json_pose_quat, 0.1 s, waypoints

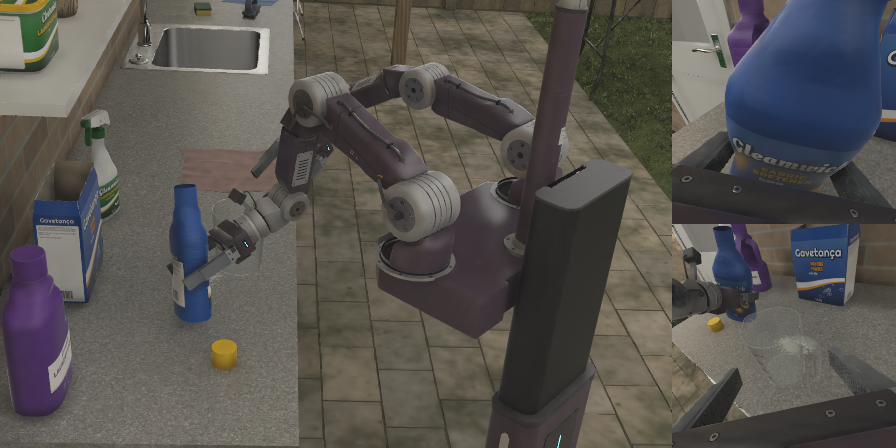R 575 36 170, -1 86 -51, 100 0 -1, 110. L 461 400 124, 23 88 -42, 89 -36 -27, 100. Camera -743 1357 1095, 57 -67 -48, -74 -67 6
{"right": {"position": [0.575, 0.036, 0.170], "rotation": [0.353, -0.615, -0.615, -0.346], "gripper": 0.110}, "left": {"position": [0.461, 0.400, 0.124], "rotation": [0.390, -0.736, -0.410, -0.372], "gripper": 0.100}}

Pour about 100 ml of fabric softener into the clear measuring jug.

{"right": {"position": [0.575, 0.035, 0.171], "rotation": [0.351, -0.616, -0.614, -0.347]}, "left": {"position": [0.457, 0.367, 0.128], "rotation": [0.397, -0.755, -0.367, -0.372], "gripper": 0.090}}
